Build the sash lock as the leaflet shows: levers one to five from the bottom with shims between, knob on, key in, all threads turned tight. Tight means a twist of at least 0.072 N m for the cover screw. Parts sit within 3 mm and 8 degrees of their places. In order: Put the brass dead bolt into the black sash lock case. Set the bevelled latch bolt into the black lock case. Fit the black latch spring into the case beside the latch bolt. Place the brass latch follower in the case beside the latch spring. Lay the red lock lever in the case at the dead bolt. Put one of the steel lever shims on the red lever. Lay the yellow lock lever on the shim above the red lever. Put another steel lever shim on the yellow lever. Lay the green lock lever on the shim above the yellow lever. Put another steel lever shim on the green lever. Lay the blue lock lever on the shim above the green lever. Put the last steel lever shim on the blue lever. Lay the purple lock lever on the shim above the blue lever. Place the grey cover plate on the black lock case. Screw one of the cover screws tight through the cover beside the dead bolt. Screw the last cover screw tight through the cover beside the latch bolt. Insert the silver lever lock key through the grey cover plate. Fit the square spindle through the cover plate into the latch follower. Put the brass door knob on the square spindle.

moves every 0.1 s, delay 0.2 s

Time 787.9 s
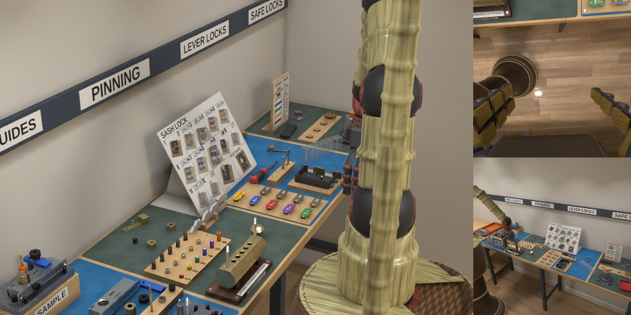C525 R585722675500600499549500587132e576578603

R500498498
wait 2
R501498499e500504499
Re500506497
Re500507496
R500497498e499507495
Re499509495
Re499510494
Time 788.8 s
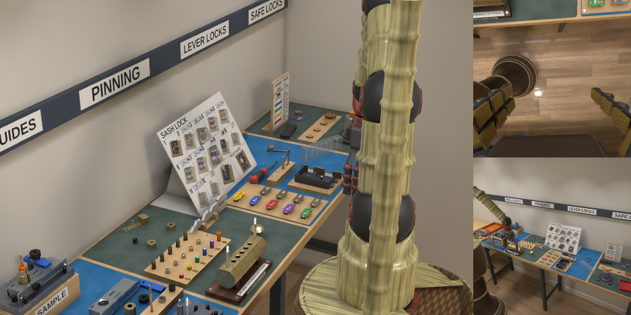C525 R585722675500600499549500587132e576580601

Re499511493
Re499512492
Re499513492
Re499513492
Re499513492
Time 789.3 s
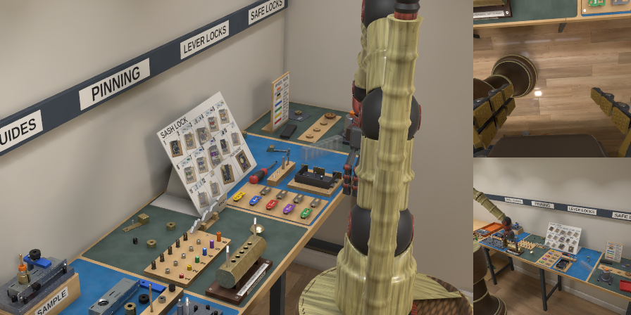C525 R585722675500600499549500587132e576585596

Re499513493
Re499513493
Re499513493
Re499513493
Re499513494
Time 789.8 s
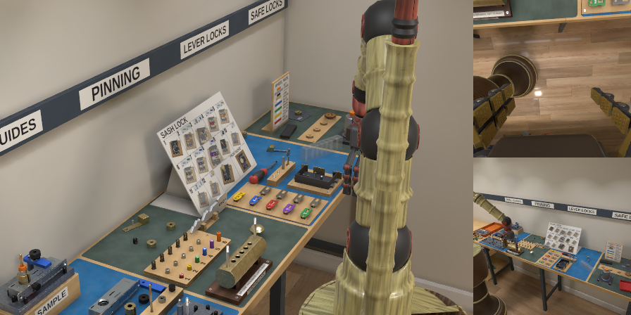C525 R585722676500600499549500587132e575592591

Re499513494
R500498498e499513494
Re499513494
Re499513495
Re499513495
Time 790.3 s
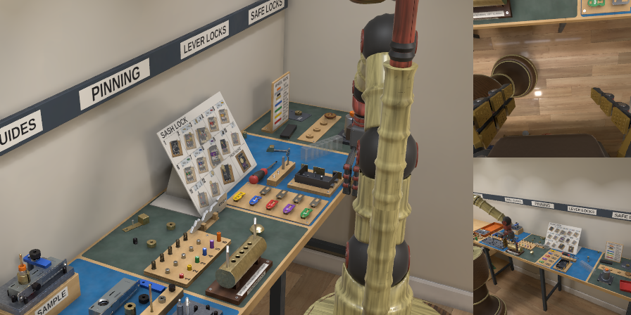C525 R585722675501600499549500587132e575598587

Re499513495
Re499513495
Re499513495
Re499513496
Re499513496
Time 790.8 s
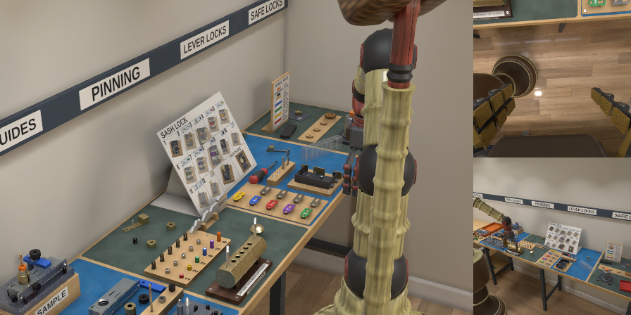C525 R585722676501600499549500587132e574604583

Re499513496
Re499513496
R500499498e499512496
Re499512497
Re499512497
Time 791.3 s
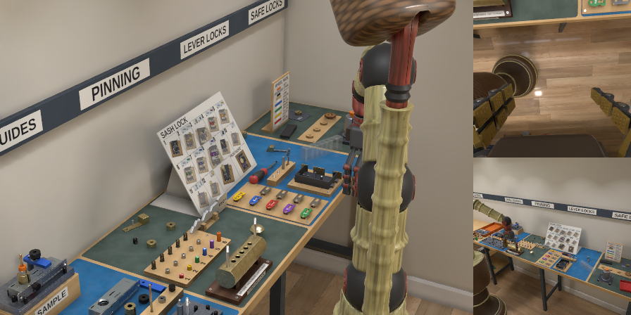C525 R585722675501600499549500587132e574611580

R501499499e499511498
Re500508499
hold
hold
hold
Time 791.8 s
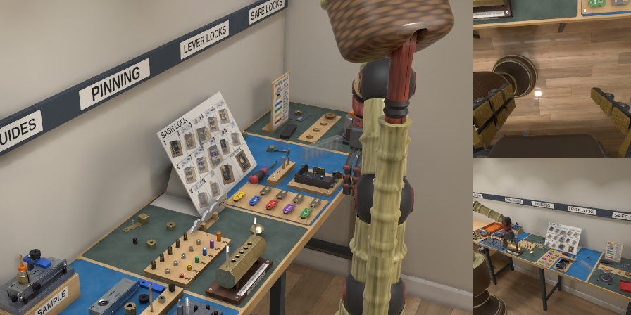C525 R585722676501600499549500587132e574615579

B500499500
B501494500
B503487500
B504480500
B505473500
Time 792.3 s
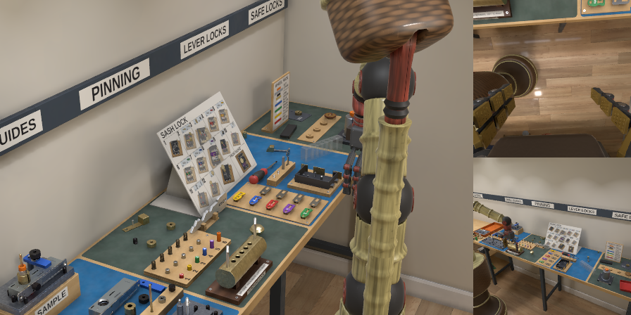C525 R586722678501600500549500587132e575615581

B507466501
B508459501
B509453501
B510448500
B512443500
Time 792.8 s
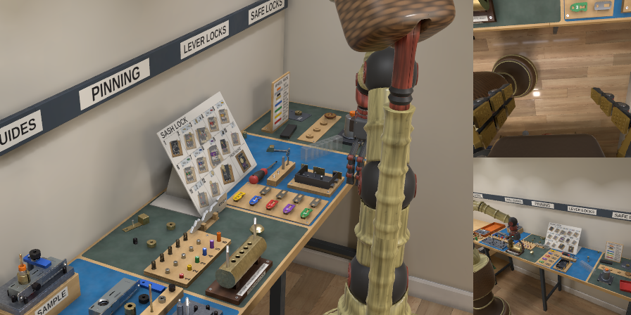C525 R591722695501600500549500587132e580615599

B513438500
B513434501
B514431501
B514429501
B514427501
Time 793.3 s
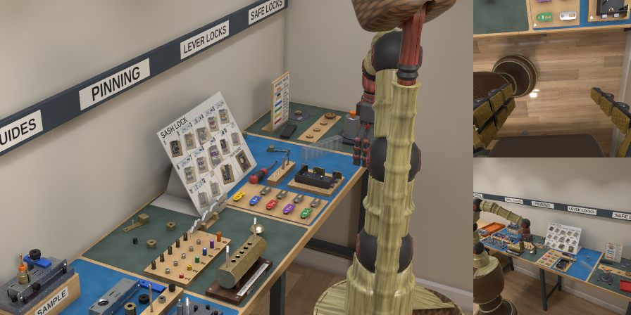C525 R602723730501600499549500587132e590615630

B514427501
B515427501
B515427500
B514428500
B514431501
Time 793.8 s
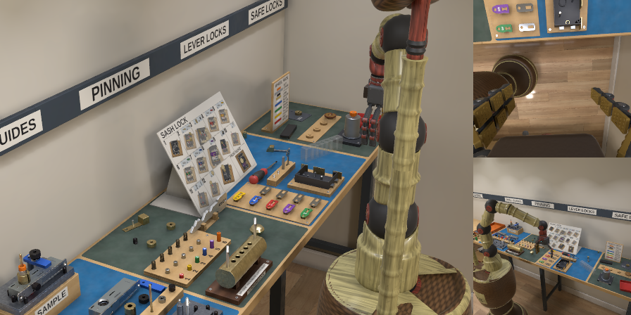C525 R613722766501600499549500587132e601615666

B513434501
B513438501
B512442500
B511447501
B509452501
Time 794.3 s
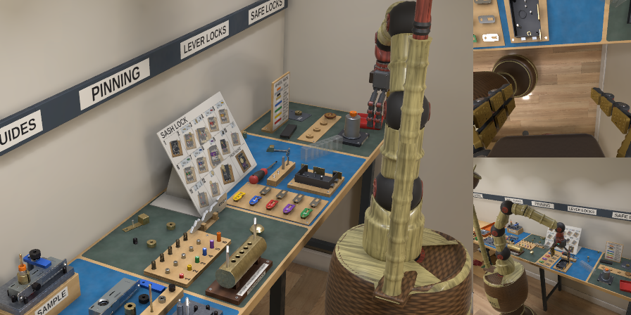C525 R621723795501600499548500587132e611615698

B508458501
B507464500
B506471500
B504479500
B502486500
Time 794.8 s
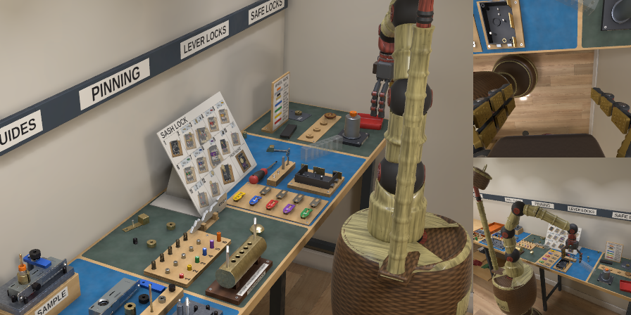C525 R627723815500600499548500588132e617615718

hold
hold
hold
hold
hold
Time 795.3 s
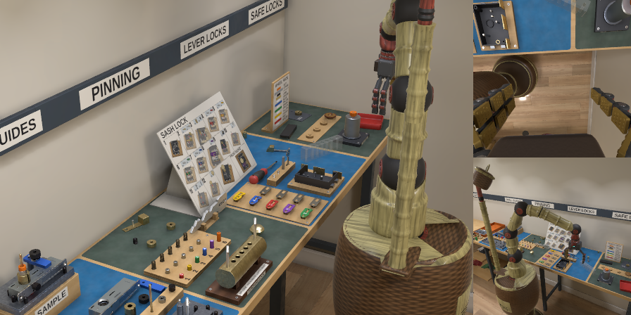C525 R628722818501600499548500588132e619615721

hold
hold
hold
R476497486500502501500
R452496474501504501493
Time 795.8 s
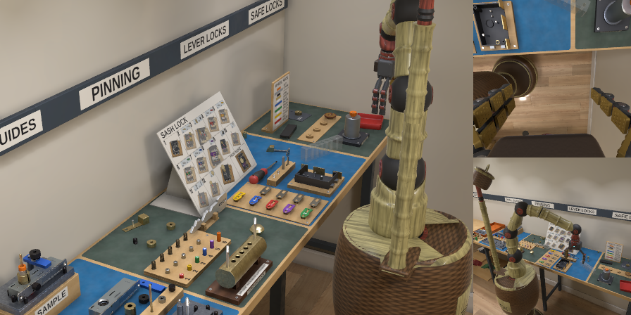C525 R629723818501600499548500588132e619615721

R438499466501505501500
R439502465501505501485
R441508467500504501500
R442511467500503502482
R442513467500503502500
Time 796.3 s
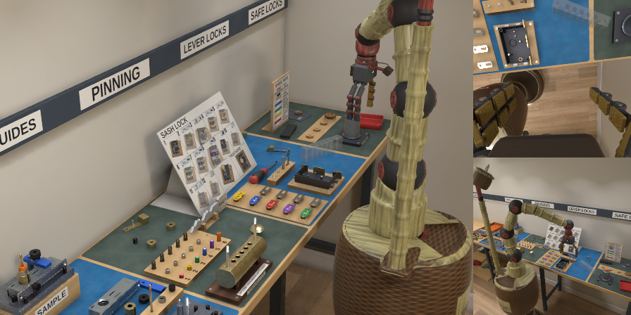C525 R601724804500600501555499583122e613612708

R441512466500503502490
R441511466500503502500
R441511465499503502488
R441512465499503502500
R441512466500503503488
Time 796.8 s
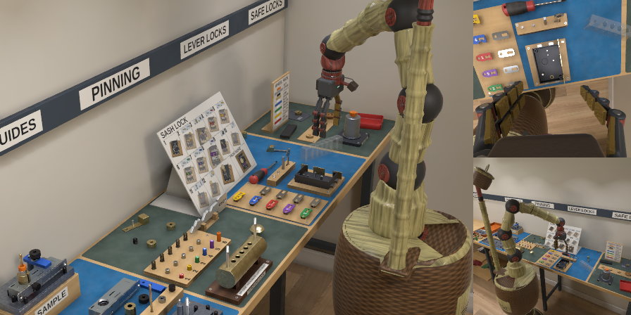C525 R568731786500600502560499580097e611612703

R441512467500503503500
R442512466500503502488
R441512467500503502500
R441512467500503502489
R441512467499503502500
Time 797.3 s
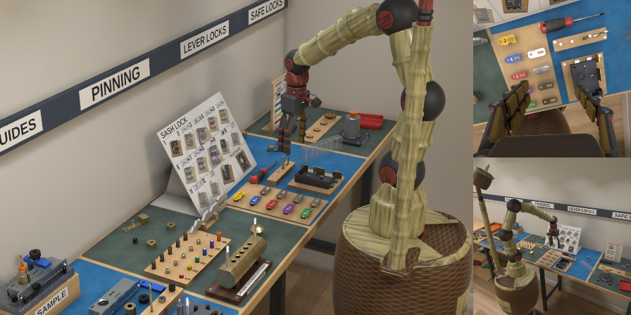C525 R537738770498600503565498576080e604614705

R442512466499503502489
R442512467500503503500
R442511467500503503488
R441511467500503502500
R441511467500503502489
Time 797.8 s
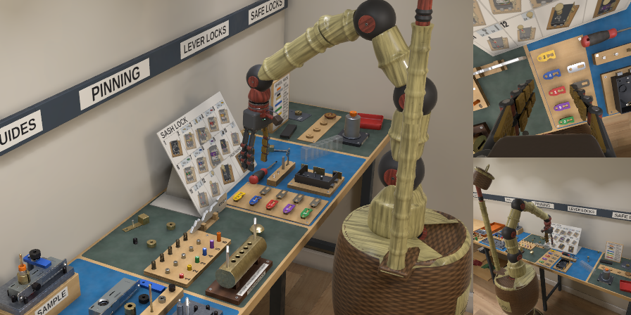C525 R510744755497600504568499573063e588617708

R441512468500503502500
R441512468500502502490
R441511470500502502500
R440511472500503502492
R438511475
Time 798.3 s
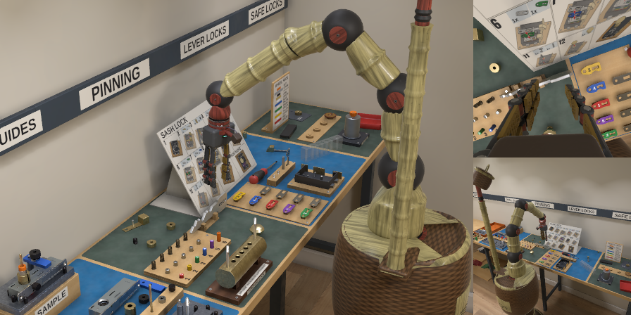C525 R480751739497600505572498569045e567625708

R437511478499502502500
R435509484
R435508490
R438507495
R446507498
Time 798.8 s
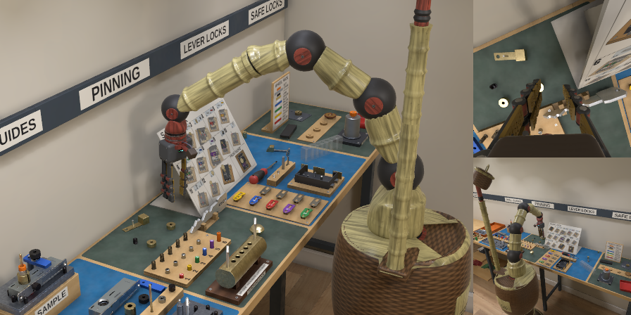C525 R447757729496600505574499567041e543641707

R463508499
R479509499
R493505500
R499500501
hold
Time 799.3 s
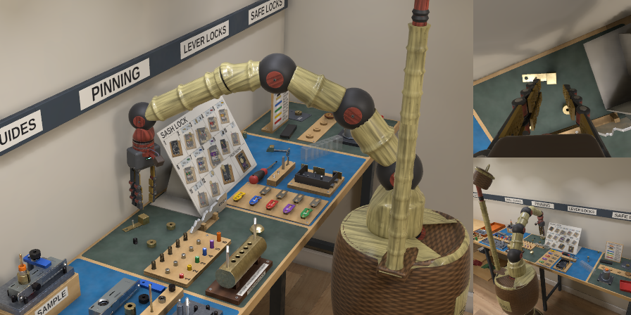C525 R429762728496600505574500567041e530653707

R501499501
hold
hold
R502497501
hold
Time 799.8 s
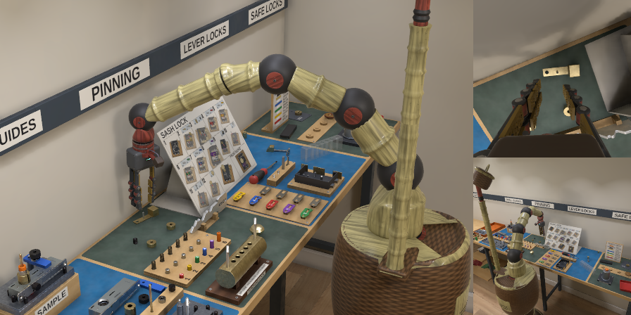C525 R429762728495600505574500567041e530653707

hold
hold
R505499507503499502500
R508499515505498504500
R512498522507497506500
